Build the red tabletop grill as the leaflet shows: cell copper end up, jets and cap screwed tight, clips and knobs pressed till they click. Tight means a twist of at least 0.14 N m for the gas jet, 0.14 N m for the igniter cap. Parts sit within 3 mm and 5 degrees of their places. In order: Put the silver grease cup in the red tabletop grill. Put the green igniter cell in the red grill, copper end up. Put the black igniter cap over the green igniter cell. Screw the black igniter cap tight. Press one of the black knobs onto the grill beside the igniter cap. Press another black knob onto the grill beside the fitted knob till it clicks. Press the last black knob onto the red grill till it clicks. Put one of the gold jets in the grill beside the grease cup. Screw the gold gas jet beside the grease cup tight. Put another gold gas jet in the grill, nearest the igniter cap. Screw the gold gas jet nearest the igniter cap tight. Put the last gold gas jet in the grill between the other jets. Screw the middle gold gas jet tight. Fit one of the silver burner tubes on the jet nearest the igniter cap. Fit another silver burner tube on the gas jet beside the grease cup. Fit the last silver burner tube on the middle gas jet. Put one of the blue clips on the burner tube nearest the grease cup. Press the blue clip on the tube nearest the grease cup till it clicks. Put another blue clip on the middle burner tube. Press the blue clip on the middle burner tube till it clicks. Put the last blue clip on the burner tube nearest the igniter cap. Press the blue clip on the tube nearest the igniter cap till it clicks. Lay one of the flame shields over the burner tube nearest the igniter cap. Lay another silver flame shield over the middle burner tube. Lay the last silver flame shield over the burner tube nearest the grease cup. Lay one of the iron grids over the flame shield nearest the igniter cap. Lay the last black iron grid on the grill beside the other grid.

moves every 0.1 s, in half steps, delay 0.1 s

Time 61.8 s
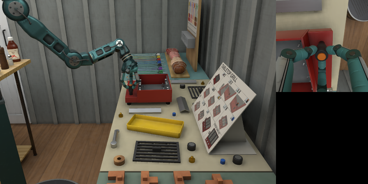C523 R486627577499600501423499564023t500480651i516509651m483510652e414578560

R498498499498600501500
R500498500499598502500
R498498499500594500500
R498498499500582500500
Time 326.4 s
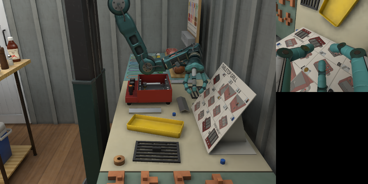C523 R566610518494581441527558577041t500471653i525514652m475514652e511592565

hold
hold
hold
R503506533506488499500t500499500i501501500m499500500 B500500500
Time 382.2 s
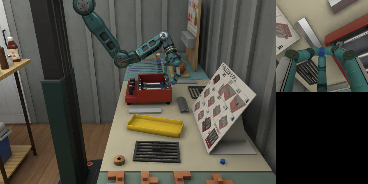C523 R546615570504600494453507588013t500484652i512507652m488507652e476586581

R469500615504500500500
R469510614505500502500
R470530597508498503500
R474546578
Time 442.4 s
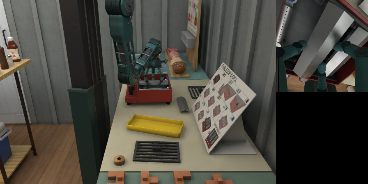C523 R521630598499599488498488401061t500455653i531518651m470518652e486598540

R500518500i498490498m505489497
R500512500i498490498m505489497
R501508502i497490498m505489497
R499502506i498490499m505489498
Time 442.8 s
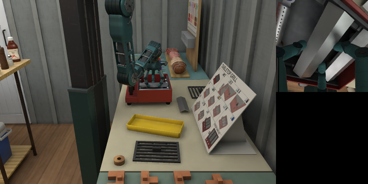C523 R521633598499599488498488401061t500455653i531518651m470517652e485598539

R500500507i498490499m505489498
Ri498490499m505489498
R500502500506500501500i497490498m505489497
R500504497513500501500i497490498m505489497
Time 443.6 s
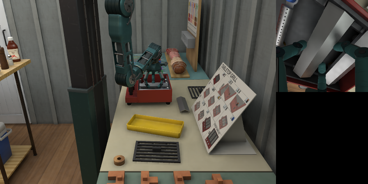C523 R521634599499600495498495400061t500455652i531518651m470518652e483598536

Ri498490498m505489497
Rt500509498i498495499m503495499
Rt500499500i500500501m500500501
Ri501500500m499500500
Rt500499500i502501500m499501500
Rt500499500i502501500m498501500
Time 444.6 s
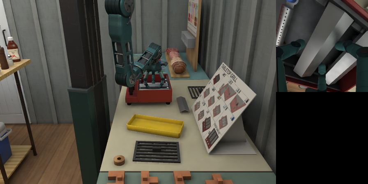C523 R521634599499600495498495400073t500449653i536521651m465520652e483598536

Rt500503500i501500500m499500500
R500498500t500503500i499500500
R501494504i501501500m499501500
R499482506i503502501m496502500
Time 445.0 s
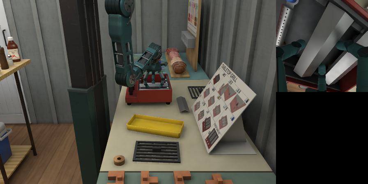C523 R521634599499600495498495400072t500452653i537521651m464521652e483598536

R500462503
R501446502499494496500
R506440501496486488500m498501500
R516444498494474477500
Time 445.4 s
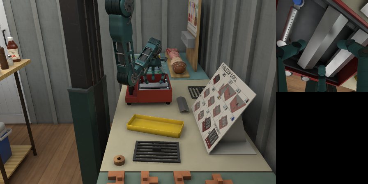C523 R522624600503600494503494400077t500452653i540523652m460523652e486598539

R532454497492462464500
R548468498491456457500
R558478495490454455500i501501500
R566486492490452455500
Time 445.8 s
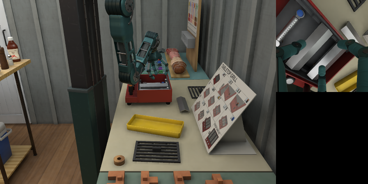C523 R530617599529595494525486404077t500452653i540523652m460523652e487597542

R569492490489452454500
R569494490489454454500
R565494491489452454500
R558492488489452454500
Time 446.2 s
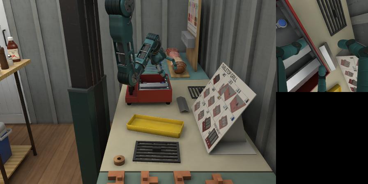C523 R545614598559581502548467419078t500452653i541524652m460523652e486598539

R549492490486452453500
R541492488485454454500
R533492488483454456500
R525492487480452455500
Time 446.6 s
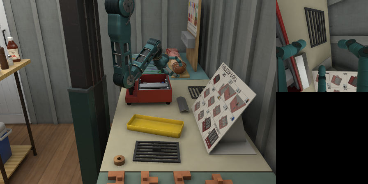C523 R556612596579559519557442442078t500452653i541524652m460523652e481598533

R518490487479452456500
R511490487478452459500
R505488487475454461500
R502490486473454463500
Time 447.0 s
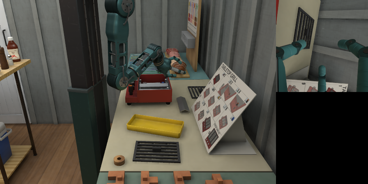C523 R559610594583539540551419472078t500452653i541524652m460523652e474598527

R501492487473454465500
R501494492479464473500
R500496497488482487500
hold
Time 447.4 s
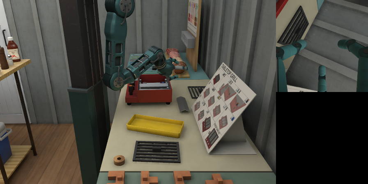C523 R559608592576529558536407500078t500452653i541524652m460523652e469597525

hold
R500500500
R500500497493490493500
R501498492482472481500
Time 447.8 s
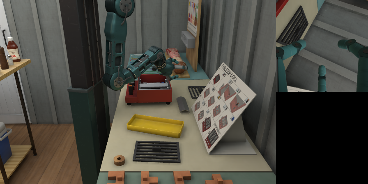C523 R559608592576529558535406501078t500452653i541524652m460523652e470597525

R502500489471458474500
R504506488466452473500
R506510488464452474500
R509514489463452475500
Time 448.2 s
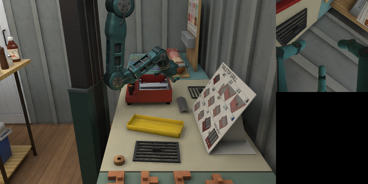C523 R559608590561531573513405528078t500452653i541524652m460523652e470597527

R511516487463452475500
R513518484461452476500
R514518482459450477500
R516518481461450479500
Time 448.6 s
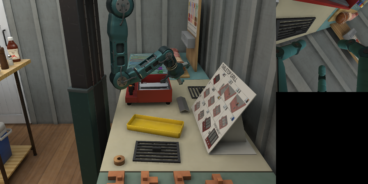C523 R561612587540543581483417553078t500452653i541524652m460523652e476598531

R518520480461452479500
R519520479459452480500
R519522479458452479500
R518524477459452480500
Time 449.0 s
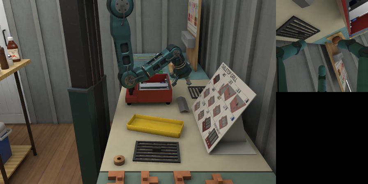C523 R565617583519562576451439562078t500452653i541524652m460523652e486598534

R517526478457452481500
R514528478457452481500
R510532476457452481500
R504534475457452481500
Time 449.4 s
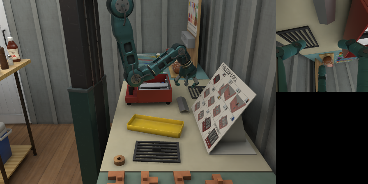C523 R567623578505581559423465554078t500452653i541524652m460523652e493597536

R493534473456454483500
R478536469455454485500
R468536469455454488500
R462532471457456491500
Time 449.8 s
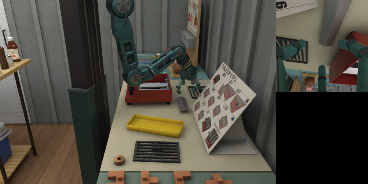C523 R565631571499595530406489531078t500452653i541524652m460523652e492597537

R465528478463462492500
R475522486468468493500
R484522492476476497500
R492526496487486499500
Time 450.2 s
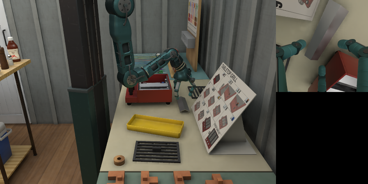C523 R558637566500600503400500505078t500452653i541524652m460523652e485598535

R496524498494494499500
R500512500
R500504500
hold
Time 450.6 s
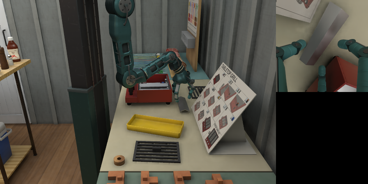C523 R558640565500600500400500502078t500452653i541524652m460523652e484598534

hold
R500504493t500495500i505503500m495503500
R500510486501502502500
R498524487
R498536494t500498500
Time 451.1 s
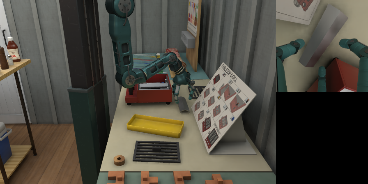C523 R558642564500600501400499503087t500448653i545526652m456526652e484598534

R499538498
R501532502
R501524502
R500516500
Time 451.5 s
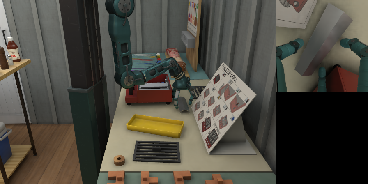C523 R558649563499600501400499503089t500447653i546526652m455526652e482598533

hold
R499504498
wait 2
R500504500t500505500i496497501m504497501
hold
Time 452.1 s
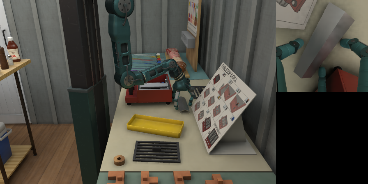C523 R558650563499600500400499503088t500447653i545526652m455526652e482598533

Rt500505500
Rt500505500m504498500
Rt500505500m504497500
Rt500505500i499500500
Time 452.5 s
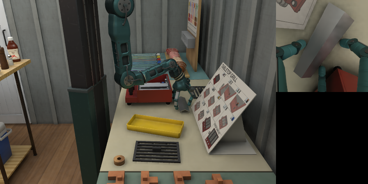C523 R558650563499600500400499503082t500453653i545526653m457525653e482598533

Rt500500499m504497500
Rt500499500m504497500
hold
Ri499500500m505497500
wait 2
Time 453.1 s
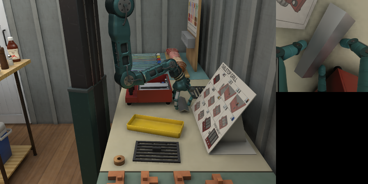C523 R558650563499600501400499503079t500454653i546526652m462522653e482598533

Rm505497500
hold
Rm501499500
Rt500505499i494496500m506497499
Rt500510498i487493499m512493497
Rt500514497i482490497m517490495
R500492500i485491498m514492496
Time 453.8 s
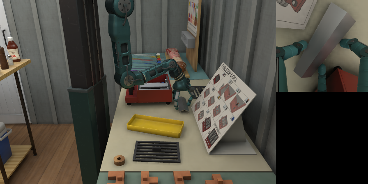C523 R558650563499600500400499503072t500456652i543525652m465520652e482598533

R500470500t500515497m514492496
R503446500503504500500i494496499
R505430504508514501500i495496499m512492496
R513428508517528503500i495496499m511491497
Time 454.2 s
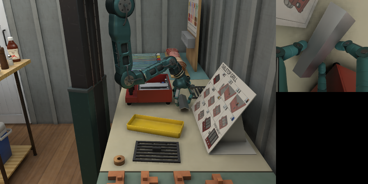C523 R558645563499600501400499504064t500456652i535520651m469518651e483598534

R523436515525542504500i496496499m510491497
R535446524532552507500i496495499m510490497
R539456531533556508500i496495499m510490496
R540464535533556508500i496495499m509489496
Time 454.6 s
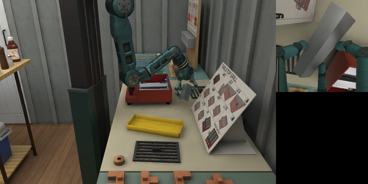C523 R563630568500598522407492536064t500456652i535520651m469518652e493597538

R534474537531556510500i496494499m509489496
R529480538531556510500i496494499m508488496
R527486537531556510500i497494499m508488496
R523488540531556510500i497494499m508487496
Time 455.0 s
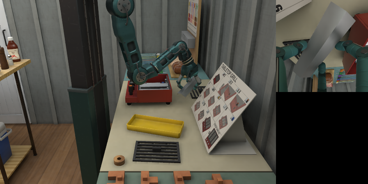C523 R570625575505591540426477563064t500456652i535520651m469518652e498596540

R519490540533556511500i498494499m508487496
R516492540533556511500i498494499m507487496
R511494539532558514500i498494499m507487496
R506494540532556514500i499494499m507487496
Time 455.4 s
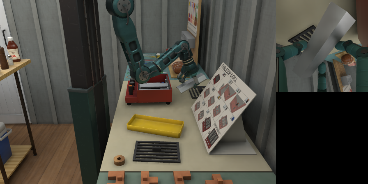C523 R575623584519581556458455579064t500456652i535520651m469518652e501595541

R503492539532556514500i499493500m507487497
R501492539530556515500i499493500m507487497
R499492540532556517500i499493500m507487497
R497492541532556517500i499493499m507487497
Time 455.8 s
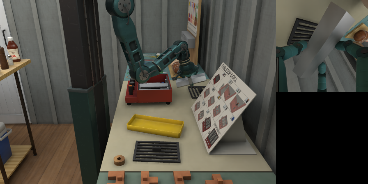C523 R576621592535570562497435576064t500456652i535520652m469518652e501595543

R493490539532554517500i499492499m507487497
R489488540530554518500i500492499m508487497
R485486538531554520500i500492499m508487497
R488488528523542515500i500492499m508487497
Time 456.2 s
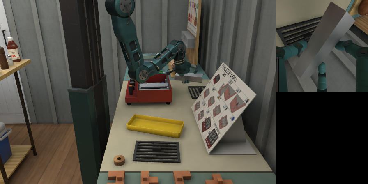C523 R575619601552562559532422554064t500456652i535520652m469518652e499595544

R494494512511520509500i501492499m508488496
Ri501491499m508488496
Rt499516497i501491499m508488496
Ri501491499m508488496
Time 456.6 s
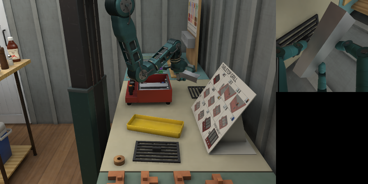C523 R574618605558560555547420538064t500456652i535520652m469518652e499595545

R500498500i501491499m508488496
Ri501491499m508488496
R500498500502500499500t499516497i501491500m508488497
R500498500t499516497i501491500m508488497
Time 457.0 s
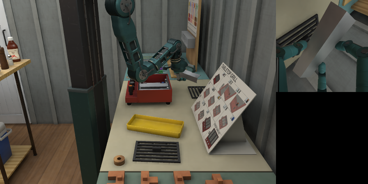C523 R574618605558560555546420538064t500455652i535520651m469518652e499595545

R500498500t499516497i501491500m508488497
Ri501491499m508488496
Ri501491499m508488496
R498498501501504502500i501491499m508488496
R490492514511522509500i501491499m508488496
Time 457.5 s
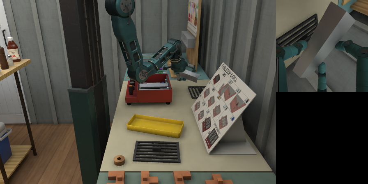C523 R574617605559559555546419537064t500455652i535520651m469518652e499595545

R484482529522540517500t499516496i501491499m508488496
R478476535525550521500t499516496i501491499m508488496
R477474533525552524500t499516497i501491500m508488497
R475472530526550526500t499516497i501491500m508488497
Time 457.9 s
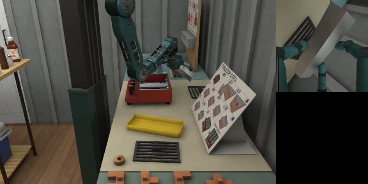C523 R571614610566560546563423510064t500455652i535520651m469518652e498595547

R473468527526550526500t499516497i501491500m508488497
R469468525525550529500i501491499m508488496
R466468524524550530500i501491499m508488496
R459472522520550532500i501491499m508488496
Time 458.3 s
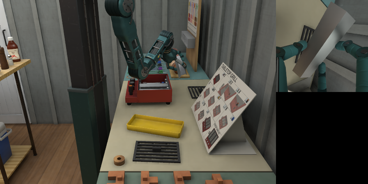C523 R564607616568567530573441467064t500455652i535520651m469518652e500594553

R453478516518550536500i501491499m508488496
R445488512517550537500i501491499m508488496
R437498508516550540500t499516497i501491500m508488497
R433506506516550540500t499516497i501491500m508488497
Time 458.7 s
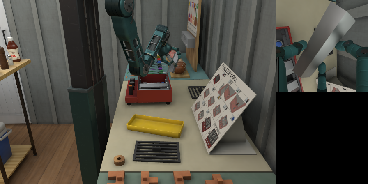C523 R554604619559579518569462439064t500455652i535520651m469518652e500592556

R431512503515550541500i501491500m508488497
R429520504515548541500t499516496i501491499m508488496
R431524503516548543500t499516496i501491499m508488496
R434528500513548542500i501491499m508488496
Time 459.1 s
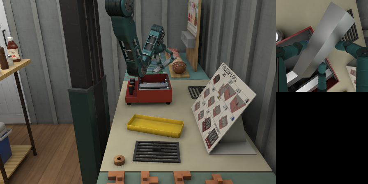C523 R539608620538592510550488414064t500456652i535520652m469518652e497593556

R436532499513550542500i501491499m508488496
R446538499513548540500i501491499m508488496
R456540500511544536500i501491499m508488496
R472538498509538530500t499516497i501491500m508488497
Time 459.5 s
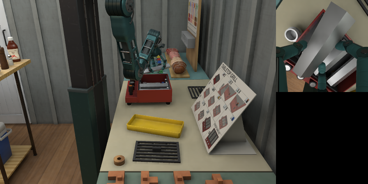C523 R526615620513599510517507402064t500456652i535520651m469518652e492595551

R484536499507532524500t499516497i501491500m508488497
R493536497506518515500t499516497i501491500m508488497
R497534500i501491499m508488496
R499522498500502500500i501491499m508488496
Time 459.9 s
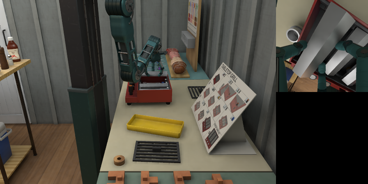C523 R522623620499599513497513401064t500456652i535520652m469518652e489597545

R500508500i501491499m508488496
R500500500500500500500i501491499m508488496
R500500500i501491499m508488496
Ri501491499m508488496
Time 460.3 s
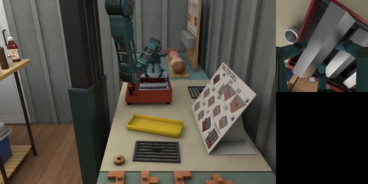C523 R522625620500599513497513401064t500455652i535520651m469518652e489597544

Ri501491500m508488497
Ri501491500m508488497
Ri501491500m508488497
Ri501491499m508488496
Ri501491499m508488496
Ri501491499m508488496
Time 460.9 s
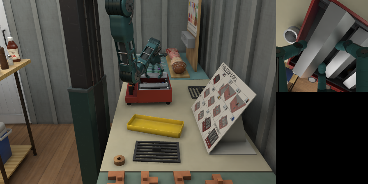C523 R522625620500599513497513401064t500456652i535520652m469518652e489597544

Rt499516496i501491499m508488496
Rt499516496i501491499m508488496
R500502500502498499500i501491499m508488496
R498506504505494497500t499516497i501491500m508488497
R496510505505494497500t499516497i501491500m508488497
R498514504502496499500t499516497i501491500m508488497
